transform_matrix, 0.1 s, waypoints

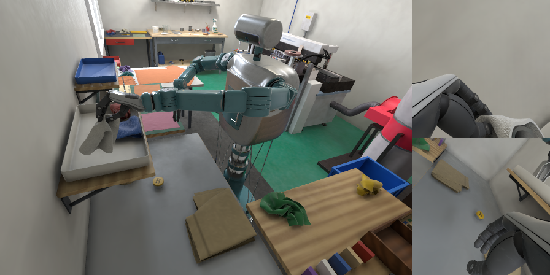R 378 -222 193, 5 9 -99, 50 86 11, 24, tips 15 27 124, 21 66 125, 4 67 125. L 747 213 517, 76 -4 -65, -65 3 -76, 1, tips 10 -30 123, 21 -45 124, 4 -47 125. Base. Camera 667 834 860, -35 -73 -59, -92 38 7
right matrix: -0.865 0.499 0.053 0.378 0.502 0.860 0.091 -0.222 0.000 0.106 -0.994 0.193; gripper: 0.024; thumb: 0.015 0.027 0.124; index: 0.021 0.066 0.125; middle: 0.004 0.067 0.125
left matrix: -0.047 -0.651 0.758 0.747 -0.999 0.029 -0.038 0.213 0.003 -0.759 -0.652 0.517; gripper: 0.001; thumb: 0.010 -0.030 0.123; index: 0.021 -0.045 0.124; middle: 0.004 -0.047 0.125
base: 0.000 0.000 0.000

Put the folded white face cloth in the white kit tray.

right matrix: -0.865 0.499 0.053 0.378 0.502 0.860 0.092 -0.222 0.000 0.106 -0.994 0.193; gripper: 0.025
left matrix: -0.038 -0.616 0.787 0.776 -0.999 0.026 -0.027 0.212 -0.004 -0.788 -0.616 0.498; gripper: 0.000; thumb: 0.018 -0.060 0.112; index: 0.018 -0.027 0.114; middle: 0.005 -0.036 0.119
base: 0.001 0.001 0.000
